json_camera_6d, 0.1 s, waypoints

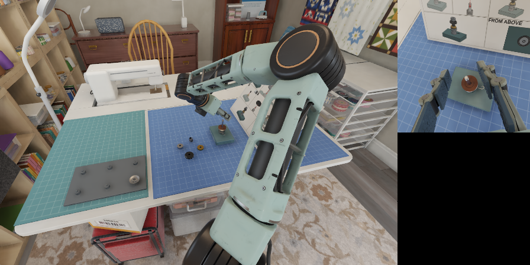R 104 -80 811, 51 22 83, 68 48 -55, 50. Base. Camera 616, 0 -75 -66
{"arm": {"position": [0.104, -0.080, 0.811], "rotation": [0.518, -0.850, -0.091, 0.685, 0.476, -0.552], "gripper": 0.050}, "base": [0.000, 0.000, 0.000]}

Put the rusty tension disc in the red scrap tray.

{"arm": {"position": [0.105, -0.080, 0.813], "rotation": [0.515, -0.852, -0.094, 0.687, 0.476, -0.550], "gripper": 0.050}, "base": [0.000, 0.000, 0.000]}
